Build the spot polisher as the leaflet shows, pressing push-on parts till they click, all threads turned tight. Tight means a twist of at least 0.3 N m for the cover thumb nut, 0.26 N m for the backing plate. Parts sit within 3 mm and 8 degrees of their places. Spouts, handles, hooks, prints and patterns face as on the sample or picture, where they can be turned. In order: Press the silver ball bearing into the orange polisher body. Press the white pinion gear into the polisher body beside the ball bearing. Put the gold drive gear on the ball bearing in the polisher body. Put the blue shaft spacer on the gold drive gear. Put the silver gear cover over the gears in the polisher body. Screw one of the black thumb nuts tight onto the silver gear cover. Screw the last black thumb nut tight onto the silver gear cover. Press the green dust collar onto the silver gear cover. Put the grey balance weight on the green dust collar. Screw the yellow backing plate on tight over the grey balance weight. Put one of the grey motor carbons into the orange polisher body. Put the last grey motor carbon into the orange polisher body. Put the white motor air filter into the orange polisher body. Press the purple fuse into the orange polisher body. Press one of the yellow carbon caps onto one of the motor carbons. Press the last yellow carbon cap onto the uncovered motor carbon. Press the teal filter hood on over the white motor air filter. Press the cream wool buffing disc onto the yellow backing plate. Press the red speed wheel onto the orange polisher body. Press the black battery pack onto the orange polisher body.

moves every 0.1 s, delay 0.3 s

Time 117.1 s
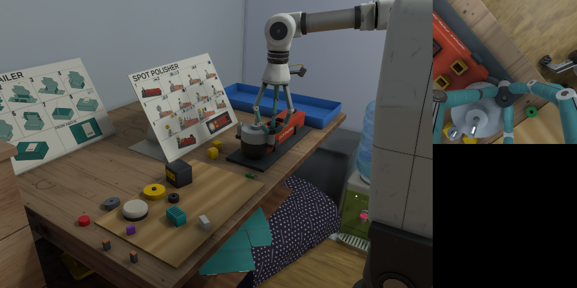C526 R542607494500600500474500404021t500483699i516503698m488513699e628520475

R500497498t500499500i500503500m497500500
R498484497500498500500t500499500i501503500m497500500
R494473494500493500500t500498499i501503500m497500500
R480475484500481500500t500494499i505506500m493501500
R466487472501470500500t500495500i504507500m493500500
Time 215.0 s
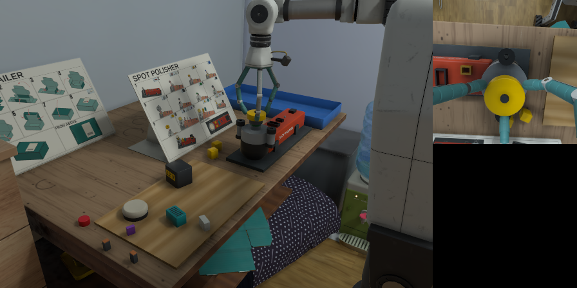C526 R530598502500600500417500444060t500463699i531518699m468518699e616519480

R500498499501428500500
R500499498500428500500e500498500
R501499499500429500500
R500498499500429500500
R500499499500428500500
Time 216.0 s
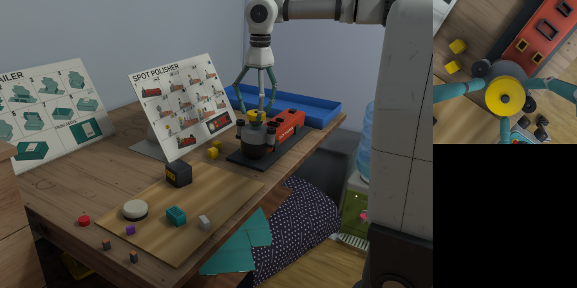C526 R530597502500600500594500465066t500460699i534520699m466520699e616520480

R500499498500429500500
R501499498500429500500
R500499498500428500500
R499498499500428500500e500499500
R500498499500428500500
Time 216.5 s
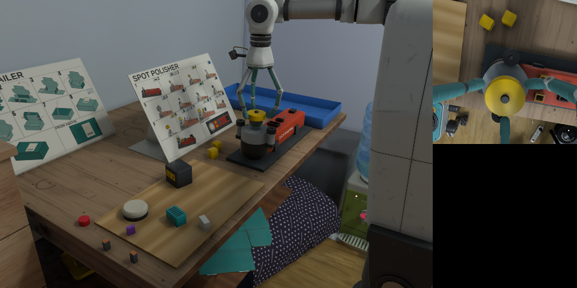C526 R531597502500600500567500575066t500460699i534520699m466520699e617519480

R500498499500428500500
R500499499500431500500t500502500i498498500m502498500
R500499499500447500500t500504500i496497500m504497500
R501499498500467500500t500504500m504497500
R501498498500495500500t500504500i496498500m504498500
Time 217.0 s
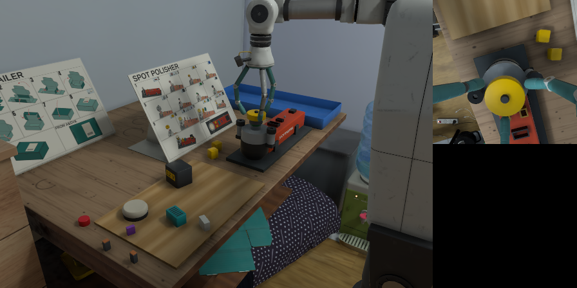C526 R530597502500600500474500597066t500460699i534520699m466520699e617519480

R501498498500519500500t500504500i496498500m505498500
R500498499500543500500t500504500i499500500m501500500e501497500
R500499499500559500500t500500501i500501500
R500499499500568500500t500505499i491496498m507494498
R500499498500571500500t500511497i484491496m515490496
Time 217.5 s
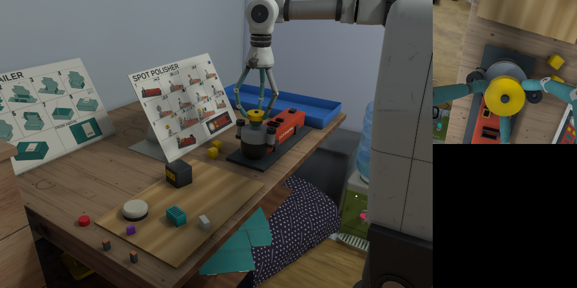C526 R530597502500600500444500583055t500466699i530516700m471518700e617520479

R500499498500573500500t500516496i479488494m520487494
R500499498500573500500
R500498498500573500500
R500498498500573500500e500498500
R500498498500573500500
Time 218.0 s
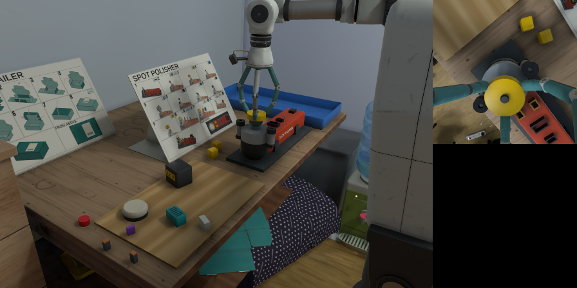C526 R530598502500600500533500595052t500468699i528516699m472517699e617519480

R500498498500573500500
R500498498500572500500
R500498498500572500500
R500498498500573500500
R500498498500573500500e501497500
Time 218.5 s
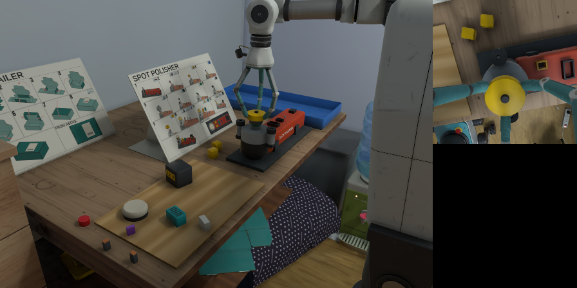C526 R530598502500600500599500513052t500468699i528516699m473517699e617519479

R500498499500573500500
R500498499500573500500
R500498499500573500500
R500498498500573500500
R500499498500573500500
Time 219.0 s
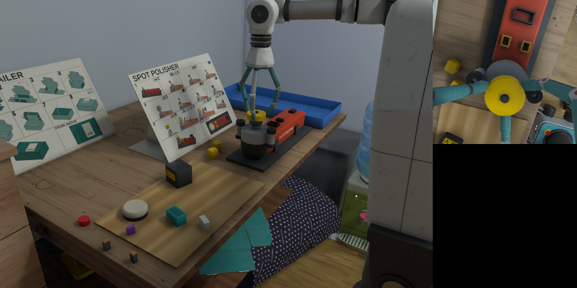C526 R530598502500600500546500411052t500468699i528516699m473517699e617519480

R500498498500572500500
R500498499500572500500e500499500
R500498499500571500500
R500498498500566500500
R500499498500556500500
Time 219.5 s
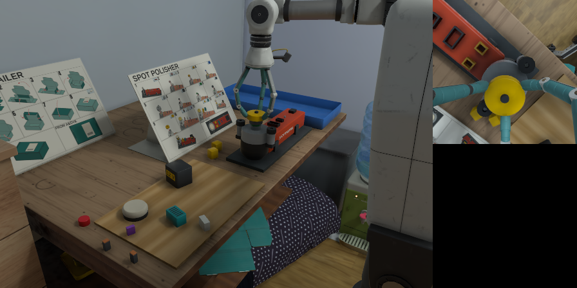C526 R530598502500600500450500413052t500468699i528515699m473517699e617520480

R500498498500536500500
R500498498500518500500
hold
hold
hold
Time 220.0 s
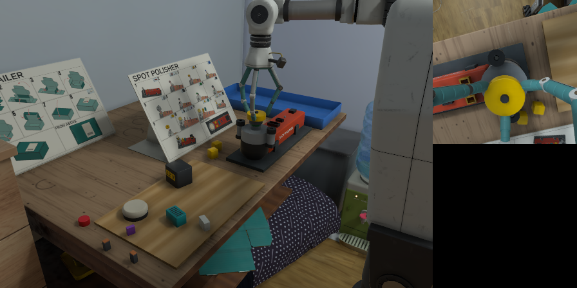C526 R530598502500600500401500486052t500468699i528515699m473517699e616520480

R500498498500501500500t500511497i485492496m514491496
Rt500504499i495497499m505497499
R500498498500498500500t500499500i501500500m499500500
R501498498500491500500t500499500i501501500m499501500
R501499498500470500500t500499500i502501500m499501500
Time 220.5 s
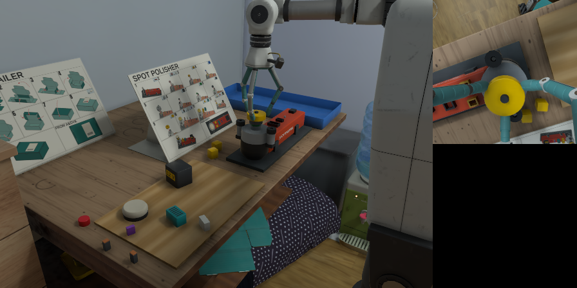C526 R530598502500600500400500492053t500467699i528516699m472517699e616520480

R501499499500449500500t500498500i502501500m499501500
R500499499500435500500t500496500i504502500m496503500e501497500
R500498499500430500500t500496500
R500498498501429500500i502502500
R500498498501428500500t500499501i501501500m499500500
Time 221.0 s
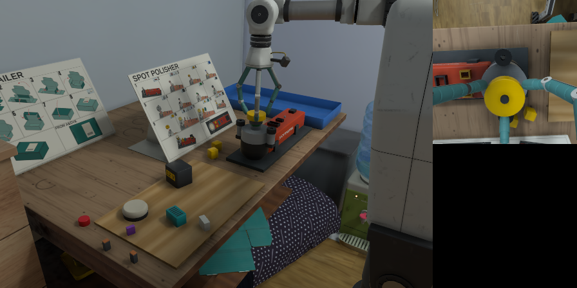C526 R531598502500600499412500453059t500464699i531517699m469518699e617520480

R500498498500428500500
R500499499500428500500
R500499499500429500500
R500498499500429500500e500499500
R501498498500428500500
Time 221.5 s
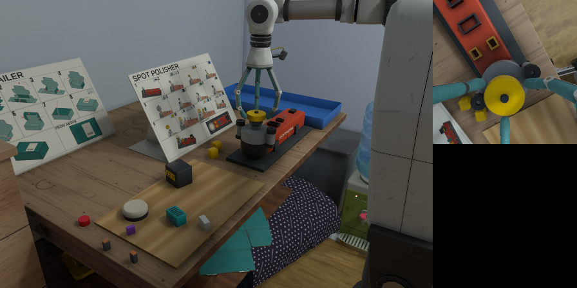C526 R530598502500600500501500400066t500461700i534519699m466520699e616519480

R500499498500428500500
R500499498500428500500
R500499499500428500500
R500498499500428500500e501498500
R501498499500428501500
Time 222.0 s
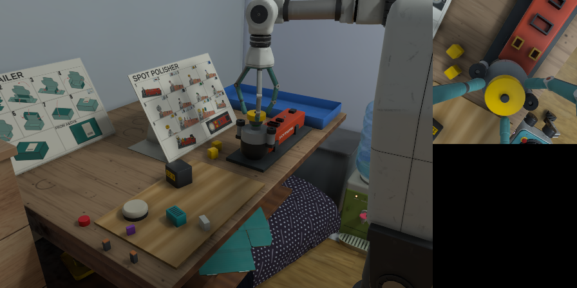C526 R530598502500600500589500455066t500461700i534519699m466520699e616519480

R500498499500429501500
R501499498500429500500
R500499498500428500500
R500499498500428500500
R500498499500428500500
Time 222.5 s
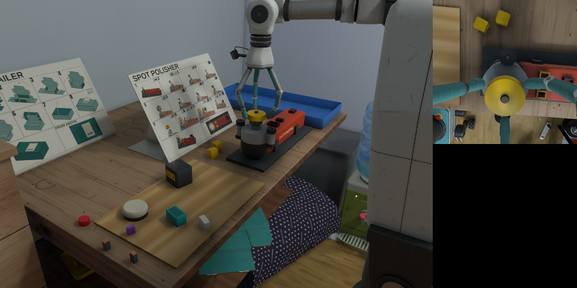C526 R530598502500600500581500559066t500461700i534519699m466520699e617519480

R500498499500429500500e500499500
R500499499500429500500
R500498498500431500500t500503500i498499500m502499500
R500498498500446500500t500505500i496498500m504498500
R501498498500467500500t500506500m504498500
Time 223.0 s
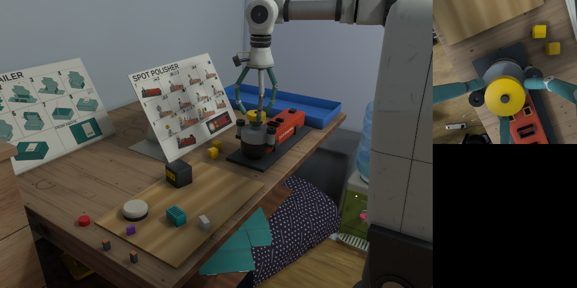C526 R530598502500600500485500599066t500461700i534519699m466520699e617520480

R501499499500495500500t500506500i496498500m504498500
R500499499500519500500t500506500i496498500m504497500
R500499499500543500500t500500499i496498500m500499500e500499500
R500499499500559500500t500506499i493497499m506496499
R500499499500568500500t500513497i486493497m513492497
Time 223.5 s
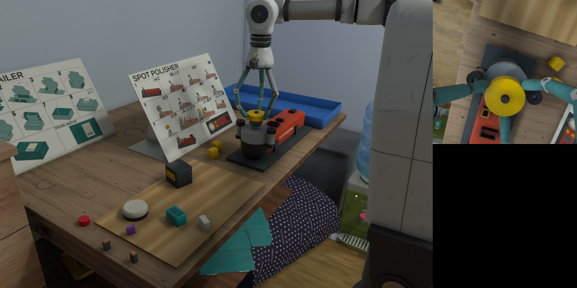C526 R530598502500600500436500576055t500467700i530517699m470518699e617520480

R500499498500571500500t500518495i481490494m520488494
R500499499501573500500i481490494
R500499499501573500500t500516496e501498500
R500498499500573500500i481490495m518488495
R501498499500573500500
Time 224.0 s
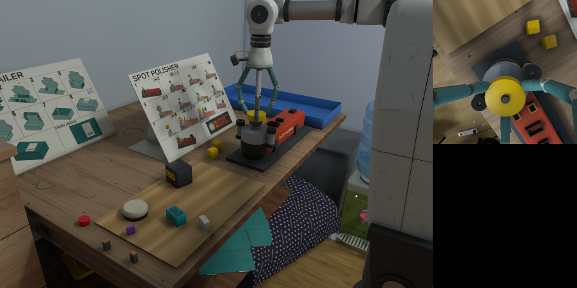C526 R530598502500600499522501598052t500469699i528516699m472517699e617520480

R501498499500573500500
R501498498500573500500
R501498498500573500500
R501498498500573500500e500498500
R501498498500572500500
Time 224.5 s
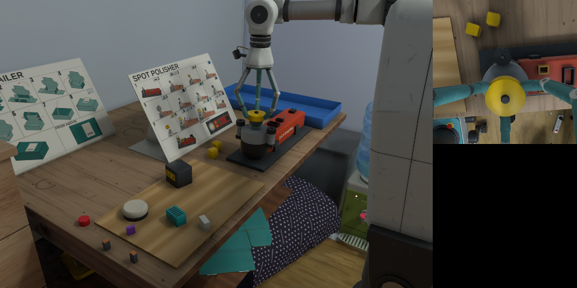C526 R530598502500600500597500524052t500469699i528516699m472517699e616520480

R501498498500572500500
R500498498500573500500
R500498498500573500500m517487495
R500498498500573500500
R500498498500572500500e500500500
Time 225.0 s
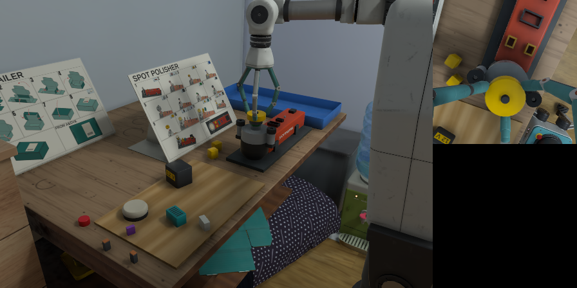C526 R530598502500600500556500417052t500469699i528516699m472517699e617519480

R500498498500573500500
R500498498500573500500
R500498498500573500500
R500498498500571500500e500499500
R499498498500565500500
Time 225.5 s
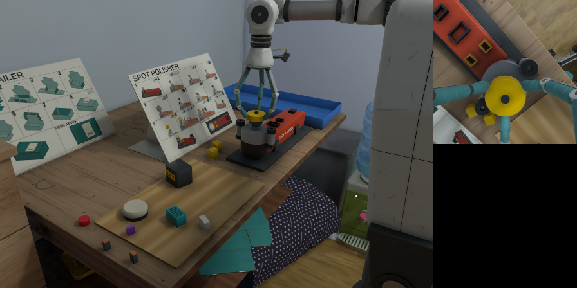C526 R530598502500600500460500408052t500469699i528516699m472517699e617520480

R499498498500555500500
R499499498500536500500
R500498498500518500500
hold
hold
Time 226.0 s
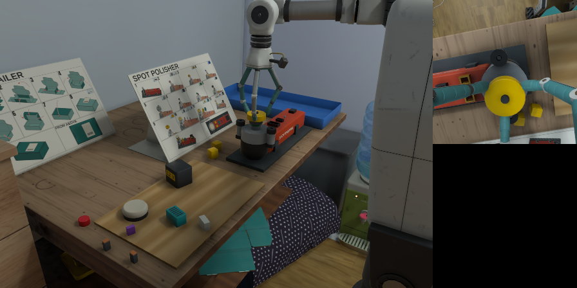C526 R531598502500600500402500481052t500468699i528516699m472516699e617519479

hold
R499498499500501500500t500511498i485492496m514490496
Rt500504499i495497499m505497499
R500498498500499500500t500499500i500501500m499500500
R500498498500491500500i501501500m499501500
R500499498500471500500t500499500i501502500m498501500
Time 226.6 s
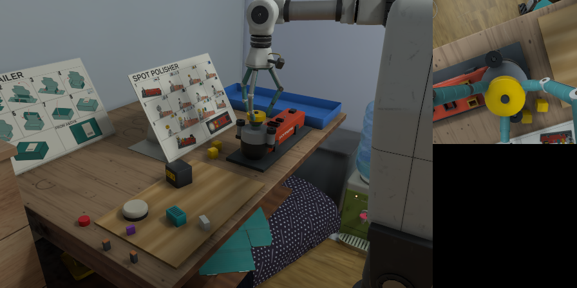C526 R530598502500600500400500491052t500468699i528516699m472517699e617520479

R500499499500450500500t500498500i502501500m498501500
R500499499501437500500t500496500i504502500m497503500e501498500
R500498499501432500500t500496500m497503500
R500498498500430500500m498501500
R501498498500430500500i501501500
